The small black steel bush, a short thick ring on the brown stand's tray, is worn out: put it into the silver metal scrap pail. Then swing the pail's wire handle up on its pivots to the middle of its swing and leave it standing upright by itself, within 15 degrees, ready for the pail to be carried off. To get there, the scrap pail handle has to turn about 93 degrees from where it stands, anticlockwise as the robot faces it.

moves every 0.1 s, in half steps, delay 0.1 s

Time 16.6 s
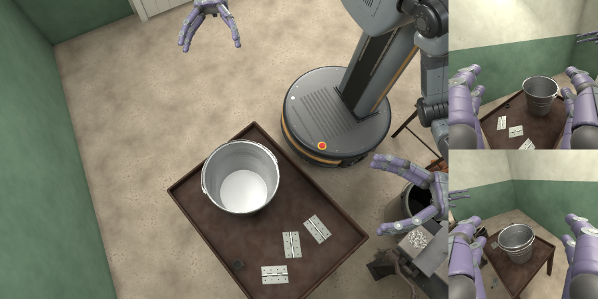C567 R472697427494519402401512509151t522413676i522587676m478587676r478413676e543735561 L579698300401512511512508599151t522588676i522412676m478412676r478588676e657747381

hold
R500506500 L500506500
R500520500e500518500 L500518500e500518500
R500532500e498536499 L500532500e501536498
R500536500e497540500 L500536500e500540497
R500526500e498528499 L500526500e500528497
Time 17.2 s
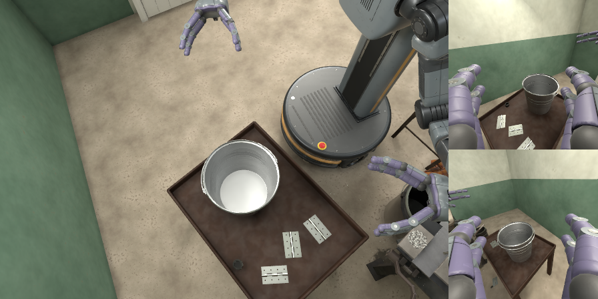C567 R472702427494519402401512509151t522413676i522587676m478587676r478413676e543739561 L579703300401512511512508599151t522588676i522412676m478412676r478588676e657751381

hold
hold
hold
hold
hold
L488514496501498498500t500495500i500505500m500505500r500495500
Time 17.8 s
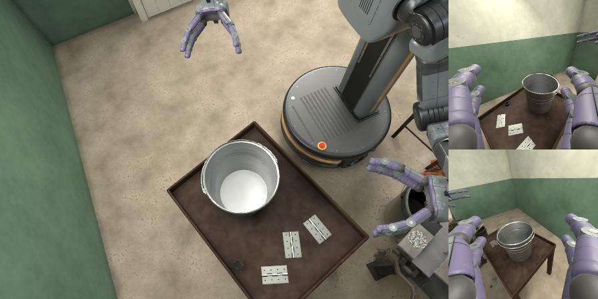C567 R472705427494519402401512509151t522413676i522587676m478587676r478413676e543743561 L579705300401512511512508599151t522588676i522412676m478412676r478588676e657755381

L475528493501494496500t500488500i500512500m500512500r500488500
L460546489502492494500t500488500i500512500m500512500r500488500
L448558485505490491500t500491500i500511500m500511500r500489500
L439570480504486488500t500494500i500511500m500511500r500489500
L435576479504484488500t500495500i500511500m500511500r500489500
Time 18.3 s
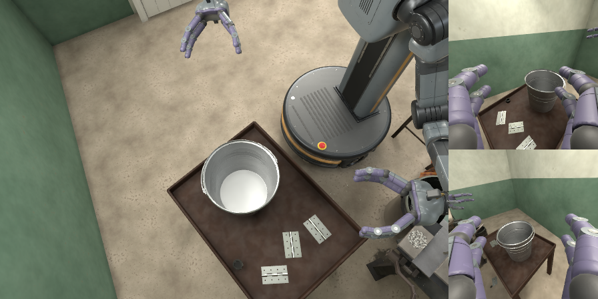C567 R472705427494519402401512509151t522413676i522587676m478587676r478413676e543743561 L571714297401516506507506600130t522575676i522426676m478426676r478574676e656756383

L432580480504484488500t500495500i500511500m500511500r500489500
L430580479504484488500t500493500i500511500m500511500r500489500e477512513
L430580479504484488500t500492500i500504500m500504500r500496500e474510510
L430578479504484488500t500492500i500504500m500504500r500496500e475508506
L430578479503484487500t500497500i500501500m500501500r500499500e476506502
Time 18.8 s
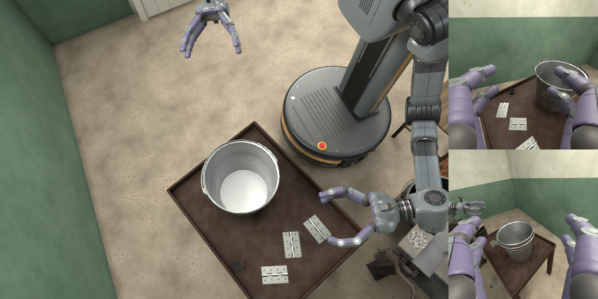C567 R472705427494519402401512509151t522413676i522587676m478587676r478413676e543743561 L552736291404527493493501600104t522564676i522441676m478441676r478559676e651759387

L430580479503484487500t500495500i500515499m500515499r500485499e474506500
L428580479505484487500t500499500i500501500m500501500r500499500e470504497
L429580477505484487500t500495500i500506500m500506500r500494500e467504494
L430578479504484488500t500498500i500494500m500494500r500506500e465504493
L430578479504484488500e461504492
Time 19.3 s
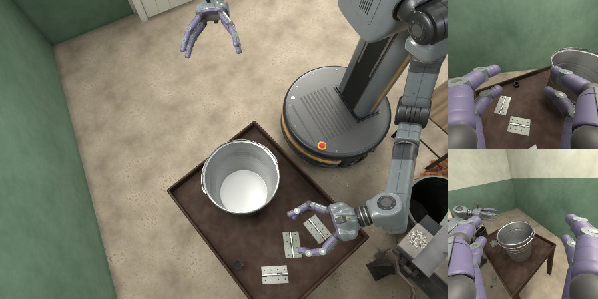C567 R472705427494519402401512509151t522413676i522587676m478587676r478413676e543743561 L533758284409538482480499598092t522558676i522447676m478447676r478553676e643760386

L429578477503484487500e456502488
L429578477503484487500e451500487
L430578479504484488500e448496485
L430578479504484488500e444494484
L429578477505484487500e438492482
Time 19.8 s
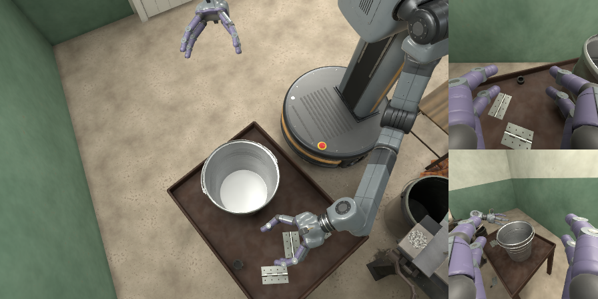C567 R472705427494519402401512509151t522413676i522587676m478587676r478413676e543743561 L514780278418549472466498594094t522557676i522444676m478444676r478556676e630760383

L428580479505482487500e434488481
L429578477504482488500e429482480
L430576479503484487500e426478478
R500500500 L435570479504486488500e427474473
L444562481503488490500e434470474
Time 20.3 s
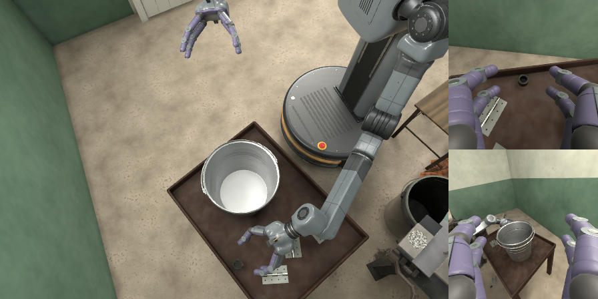C567 R472705427494519402401512509151t522413676i522587676m478587676r478413676e543743561 L497800272427558463454498589094t522557676i522444676m478444676r478556676e612756377

L457546487502490491500e448472479
L471530492502492494500
L485514496
hold
hold
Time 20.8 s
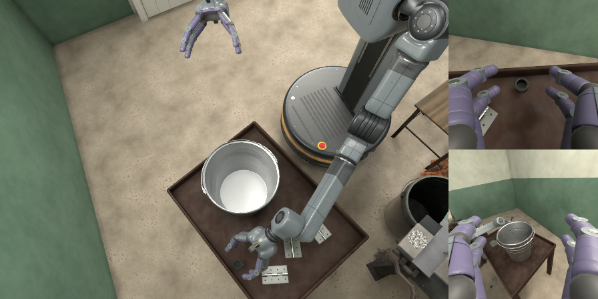C567 R472705427494519402401512509151t522413676i522587676m478587676r478413676e543743561 L485814269435564459446500584094t522557676i522444676m478444676r478556676e600750372

hold
L494512495t500496500i500505500m500505500r500495500
L487526490t500488500i500512500m500512500r500488500
L480536484i500512500m500512500r500488500e473464463
L479542481t500489500i500512500m500512500r500488500e465450454
L485538483t500488500i500512500m500512500r500488500e461450462
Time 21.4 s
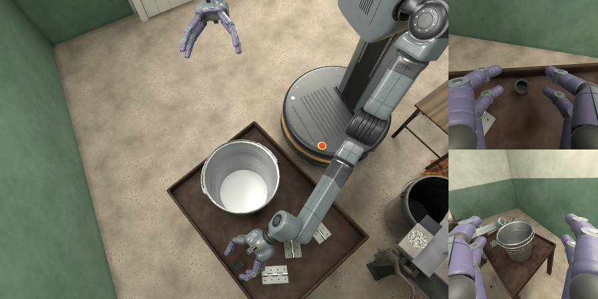C567 R472705427494519402401512509151t522413676i522587676m478587676r478413676e543743561 L482819267435564459446500584075t522547676i522453676m478453676r478547676e596746367

L492532491t500488500i500512500m500512500r500488500
L494518498t500487500i500512500m500512500r500488500
Lt500487500i500512500m500512500r500488500
Lt500487500i500512500m500512500r500488500
L501500498t500494500i500512500m500512500r500488500
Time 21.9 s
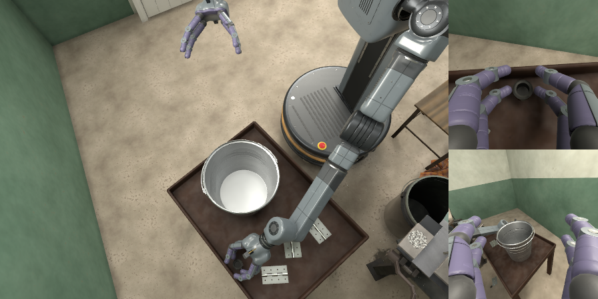C567 R472705427494519402401512509151t522413676i522587676m478587676r478413676e543743561 L480826264435564459446500584040t522529676i522470676m478470676r478530676e589736361

Lt500494500i500505500m500499500r500501500
L500500500t500498500i500501500m500503499r500497499
Lt500496498i500503498m500508497r500492497
Lt500494497i500508497m500514496r500487496
L500498500t500493497i500511496m500516495r500484495
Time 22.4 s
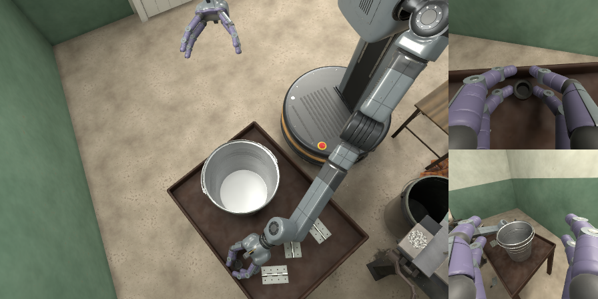C567 R472705427494519402401512509151t522413676i522587676m478587676r478413676e543743561 L480826264435564459446500584021t522519676i522479676m478472677r478528677e589736360

L500484500i500508497
L500464500
L500438500i500501500
L500418500502498497500
L498402499505496494500e541510486
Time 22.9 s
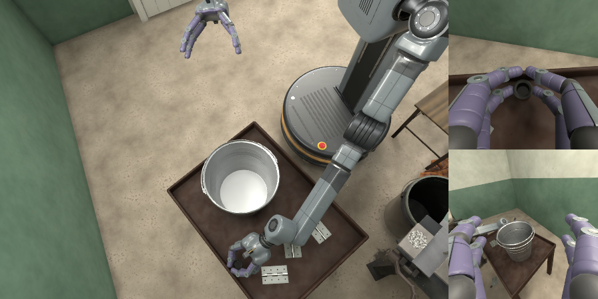C567 R472705427494519402401512509151t522413676i522587676m478587676r478413676e543743561 L480821264436564459446500584004t522512673i522489672m478473676r478527676e594741363

L498390499507492491500e541492464
L500386500509490489500e535474449
L498386499510490487500e524456440
L497386500510492487500e515444435
L498384499510492487500e506434437
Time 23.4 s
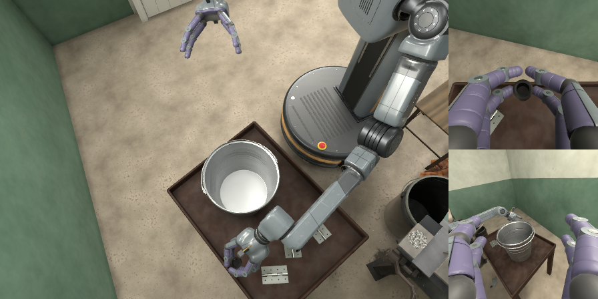C567 R472705427494519402401512508151t522413676i522587676m478587676r478413676e543743561 L480791264445572458439500580004t522512673i522489672m478473676r478527676e603738354

L499384502510490487500e500426439
L501386508511488486500e489426449
L503394528512488484500e486432459
L505404552514488483500e483446474
L508432577514486483500e487462485
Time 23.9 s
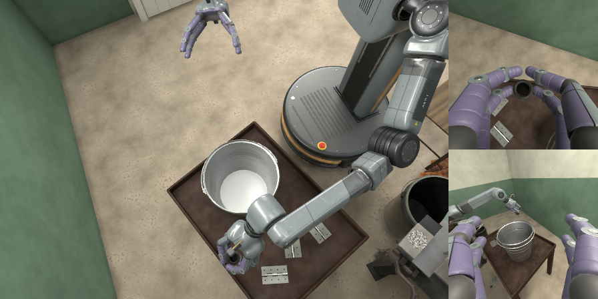C567 R472705427494519402401512509151t522413676i522587676m478587676r478413676e543743561 L480762268459581459432502573004t522512673i522489672m478473676r478527676e603721339

L509458596514486483500e490474490
L510482604512486484500
L510494607511488486500
L511502610511490486500e485500506
L511502610512490484500e483490502
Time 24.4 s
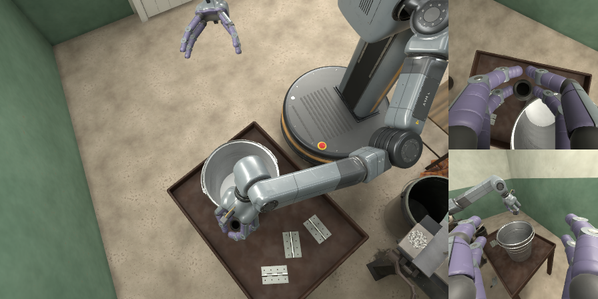C567 R472705427494519402401512509151t522413676i522587676m478587676r478413676e543743561 L483753293476590463423505564004t522512673i522489672m478473676r478527676e602716338

L511500610512488484500e480478497
L510500607511488486500e477478497
L509500599510490487500e476476499
L508500587510492487500e476474499
L507498566509492489500e478482503
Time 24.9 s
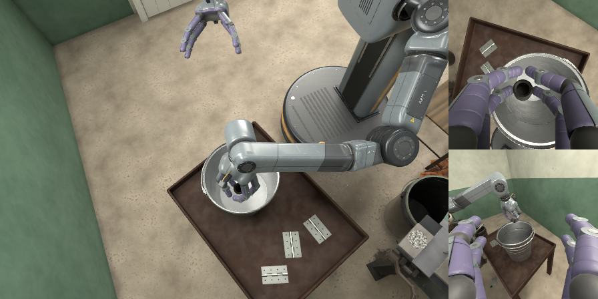C567 R472705427494519402401512509151t522413676i522587676m478587676r478413676e543743561 L487754322491595469418510556004t522512673i522489672m478473676r478527676e597712337

L504500546508494493500
L502498524505498497500
hold
hold
hold
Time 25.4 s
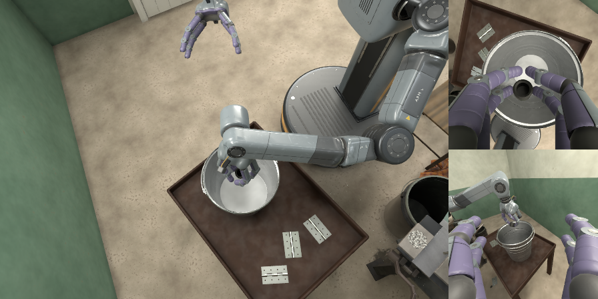C567 R472705427494519402401512509151t522413676i522587676m478587676r478413676e543743561 L488755333497596473416512553004t522512673i522489672m478473676r478527676e594710338

L500516500
L500536500
L500558500
L498574499
L501592498
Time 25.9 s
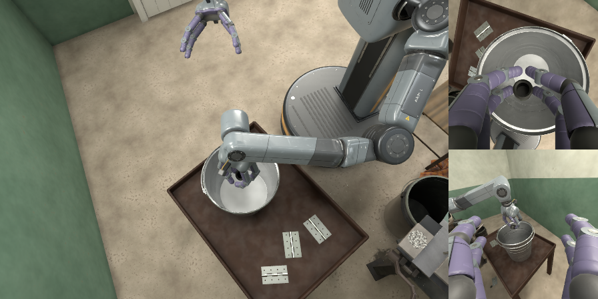C567 R472705427494519402401512509151t522413676i522587676m478587676r478413676e543743561 L488762333497596474416512554004t522512673i522489672m478473676r478527676e595712339

L500600497
L498604499
L500604500e502534520
L501604498e501536521
L501602498
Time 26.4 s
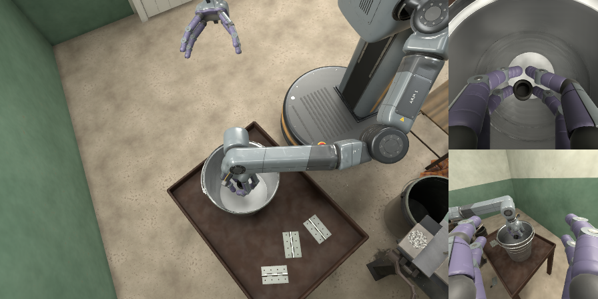C567 R472705427494519402401512509151t522413676i522587676m478587676r478413676e543742561 L488789332498596474416513554004t522512673i522489672m478473676r478527676e595720343

L500602497
L498598499
L501584498
L501566498
L500546500
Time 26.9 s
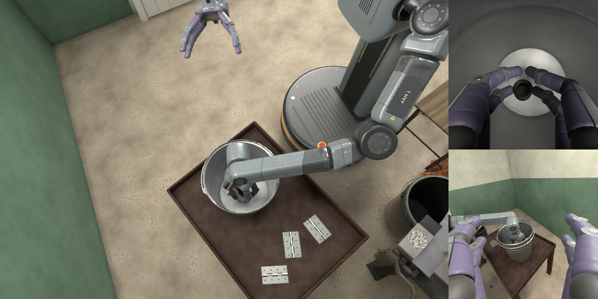C567 R472705427494519402401512509151t522413676i522587676m478587676r478413676e543743561 L488816332498596474416513554004t522512673i522489672m478473676r478527676e593727349

L500530500
L500514500
L500504503
hold
hold
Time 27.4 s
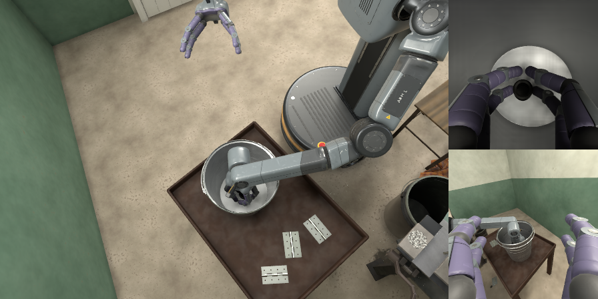C567 R472705427494519402401512509151t522413676i522587676m478587676r478413676e543743561 L488824332497596474416512554004t522512673i522489672m478473676r478527676e591729351

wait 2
Lt500506501i500494501m500509497r500491497
Lt500517503i500482503m500498499r500502499
Lt500523503i500475504m500490500r500510500
Lt500519502i500479503m500489500r500511500
Lt500510500
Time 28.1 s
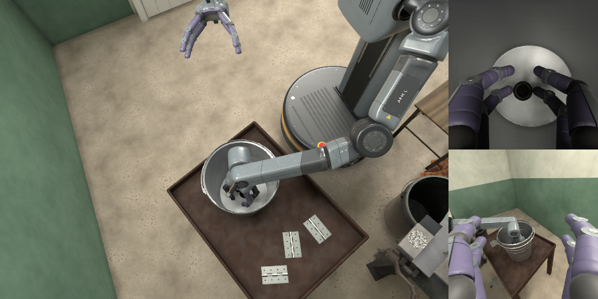C567 R472705427494519402401512509151t522413676i522587676m478587676r478413676e543743561 L488824332497596473416512554033t522527676i522475675m478470676r478529676e592729351

Li500495500m500496500r500504500
hold
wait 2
R502510494502502494500t500508500i500492500m500492500r500508500 L500482500
R505522487503504487500t500512500i500488500m500488500r500512500 L500462500
R510532477503506480500t500511500i500489500m500489500r500511500 L500438500
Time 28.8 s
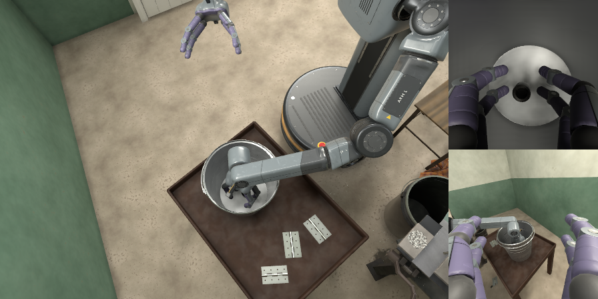C567 R472706427494520402401514509151t522414676i522585676m478585676r478415676e543743561 L488823332497596474417512554056t522537676i522463676m478462676r478538676e592729351

R512542471507510475500t500508499i500490499m500490499r500510499 L502420501e513484480
R514552465508512471500t500505500i500489500m500489500r500511500 L499404502e513480477
R517556462507512468500t500505500i500489500m500489500r500511500 L500396500e508474476
R515560461507512465500t500506500i500488500m500488500r500512500 L500392500e504472478
R515560461507512465500t500508500i500489500m500489500r500511500 L500392503
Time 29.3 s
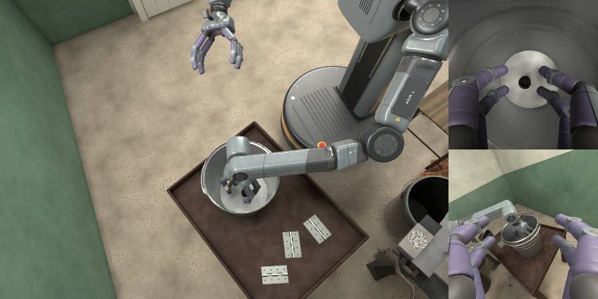C567 R475718418491527404409537519118t522429676i522566676m478566676r478434676e544745558 L488800332496596473417512554056t522537676i522463676m478462676r478538676e596724345

R515560461509512466500t500508500i500489500m500489500r500511500 L500392503
R515558461509512466500t500508500i500488500m500488500r500512500 L500392503
R515558461509512466500t500509500i500488500m500488500r500512500 L500392500
R515560461509512466500t500509500i500495500m500495500r500505500 L500392500
R515558461509512466500t500509500i500496500m500496500r500504500 L506394492499502502500
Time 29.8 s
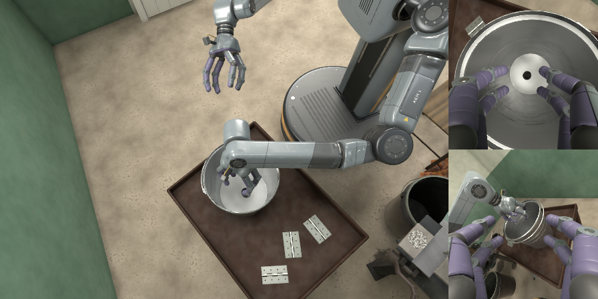C567 R479735408491537407428562531088t522442676i522549676m478549676r478451676e546751549 L488771333497596473417512554056t522537676i522463676m478462676r478538676e596715339

R515558461507512465500t500509500i500498500m500498500 L516400477498506503500e516472480
R515558461509512466500t500502500i500494500m500494500r500506500 L533424452495514509500e552478469
R515560461509512466500t500512498i500479496m500479496r500521496 L548450429495522513500e588478462
R516558460509512466500t500503500i500497500m500497500r500503500 L559474414494526518500
R515558461509512466500t500502500i500505500m500505500r500495500 L563486410492526519500
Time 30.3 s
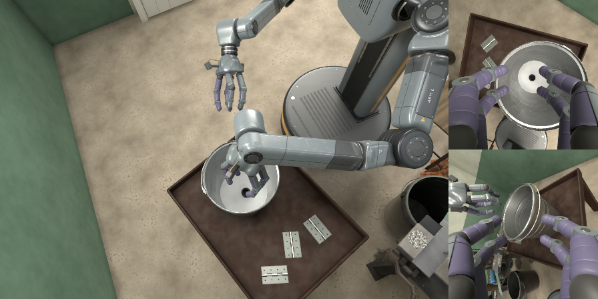C567 R483752397495546411456579543067t522453676i522539676m478539676r478460676e549755538 L494748323487595471422508562056t522537676i522463676m478462676r478538676e606708332

R515558461509512466500 L563492410492526519500
R512558461507512468500 L559492412494526518500
R511554466506512469500 L554492418492526517500
R511548470507510472500 L547492427493522515500
R509536479506508479500 L536494447496516512500
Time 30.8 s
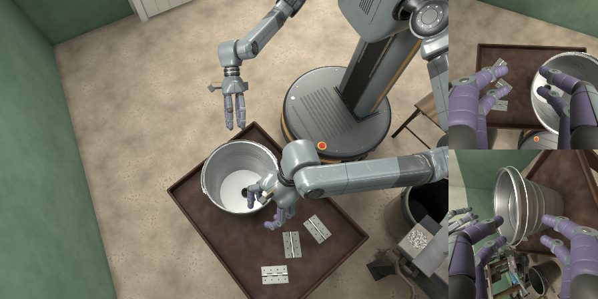C567 R487768387501553415488584552070t522455676i522544675m478544675r478456675e552758525 L509745299464588470439501579056t522537676i522463676m478462676r478538676e639695326

R505522487503506487500 L524496466497510508500
R502510494502502494500 L511498483
R500504497501500498500 L502500494499502502500
L500500500
hold
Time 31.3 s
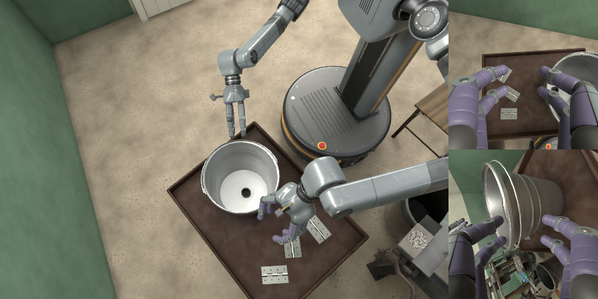C567 R488773383504555417500584555070t522455676i522544675m478544675r478456675e552759521 L515744291455585471446500584056t522537676i522463676m478462676r478538676e649686326

hold
L500500500
R499500502
R498498503
R499498502
hold
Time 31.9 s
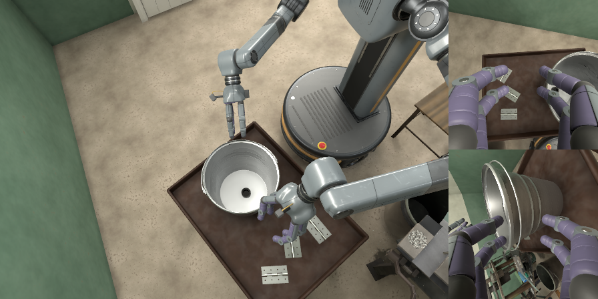C567 R488773383504555417499584555070t522455676i522544675m478544675r478456675e552759521 L515744291455585471446500584056t522537676i522463676m478462676r478538676e649686326

hold
R501498483
R503496464
R503494451
R502494448
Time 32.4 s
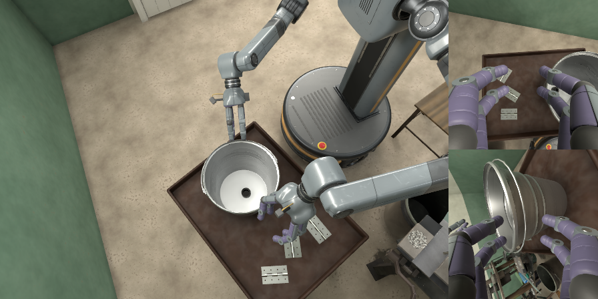C567 R488773378504555416499584555070t522455676i522544675m478544675r478456675e552758518 L515744291455585471446500584056t522537676i522463676m478462676r478538676e649686326

R501482463500502503500
R502472484
R504464495502500507500e487496497
R504460498505500509500
R507452495506498512500
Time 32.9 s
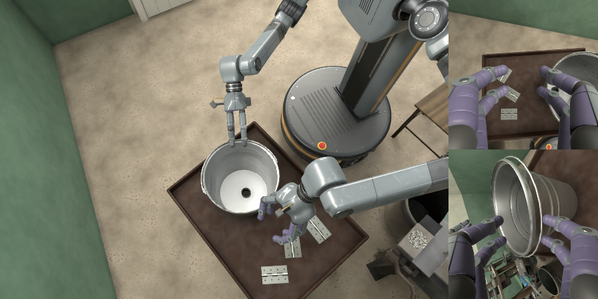C567 R489766371502556417496583556070t522455676i522545676m478545676r478456675e549757511 L515744291455585471446500584056t522537676i522463676m478462676r478538676e649686326

R510444490506498515500
R516436477510496520500
R518432464513492523500
R525428451513490523500
R529430444514488521500e454458441
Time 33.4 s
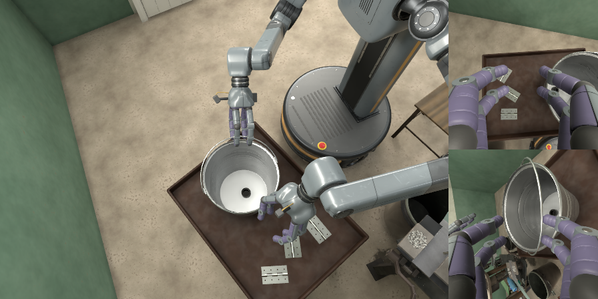C567 R492750365495563423480575563070t522455676i522545675m478545676r478456675e543753505 L515744291455585471446500584056t522537676i522463676m478462676r478538676e649686326

R534436437516484522500
R533446435515484520500
R532462439515486514500
R527474445513486510500
R524484453509488507500
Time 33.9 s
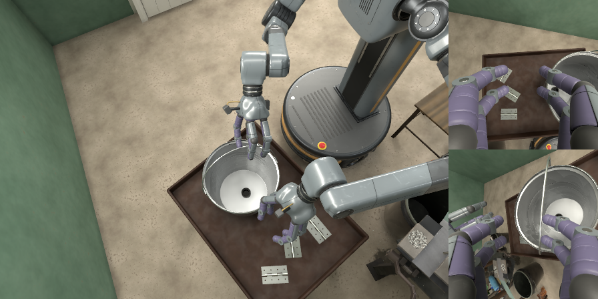C567 R501737349493573431459561568070t522455676i522545676m478545676r478456675e533741487 L515744291455585471446500584056t522537676i522463676m478462676r478538676e649686326

R520488462508490506500
R515492468506492505500e491470470
R513494474505494504500
R507498485
hold
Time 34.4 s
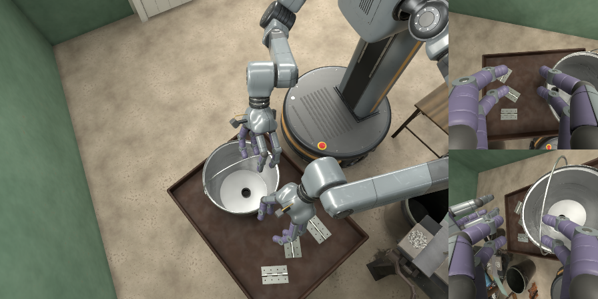C567 R506734340495577436451554569070t522455676i522545676m478545676r478456675e531732477 L515744291455585471446500584056t522537676i522463676m478462676r478538676e649686326

R502500501500500500500
hold
R500498503
R493492515
R487486530
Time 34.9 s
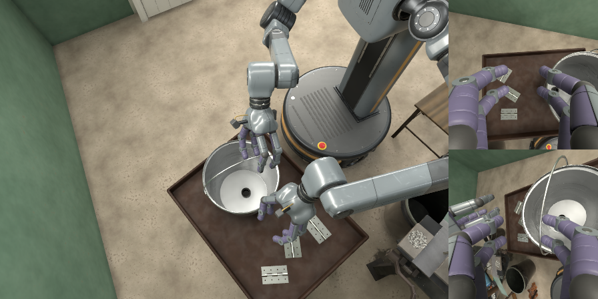C567 R506734340495577436451554569070t522455676i522545676m478545676r478456675e531732476 L515744290455585471446500584056t522537676i522463676m478462676r478538676e649686326

R485474549498502496500
R485462565495504493500
R491448574490508490500
R497442579490512487500e498526544
R501442574490514487500e499522540
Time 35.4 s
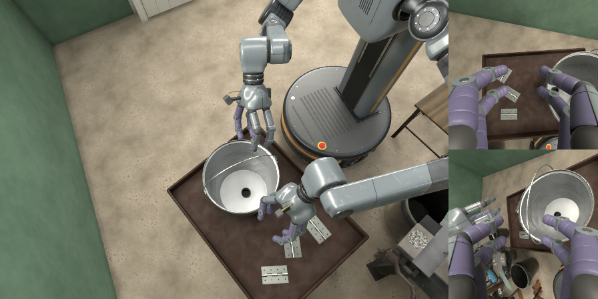C567 R502726353496574433456559568070t522455676i522545676m478545676r478456675e530736484 L515744291455585471446500584056t522537676i522463676m478462676r478538676e649686326

R501448564490512487500
R500460548493508489500
R500474533495506493500
R500486516498502496500
hold
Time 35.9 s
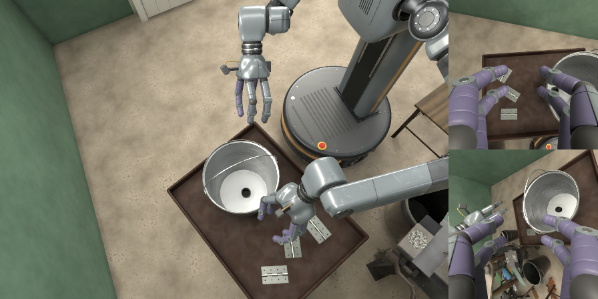C567 R503713369496568427469568566070t522455676i522545676m478545676r478456675e531741492 L515744291455585471446500584056t522537676i522463676m478462676r478538676e649686326

hold
hold
hold
hold
hold
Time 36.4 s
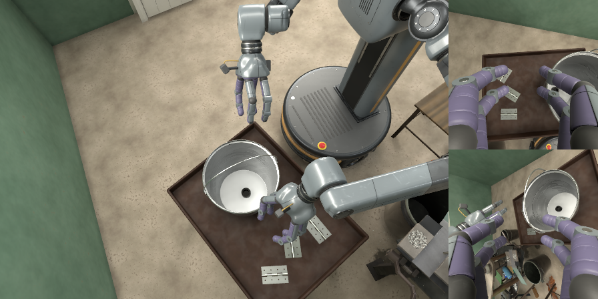C567 R503713369497569427469568566070t522455676i522545676m478545676r478456675e531741492 L515744291455585471446500584056t522537676i522463676m478462676r478538676e649686326

hold
hold
hold
hold
hold
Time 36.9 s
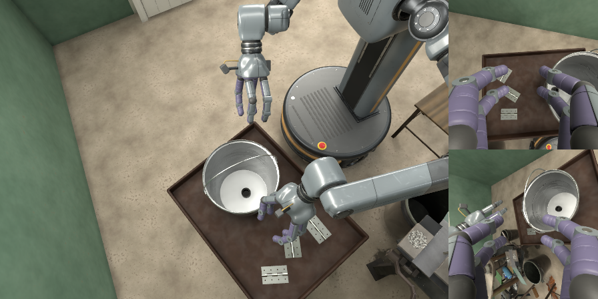C567 R503713369497569427469568566070t522455676i522545675m478545676r478456675e531741492 L515744291455585471446500584056t522537676i522463676m478462676r478538676e649686326

done
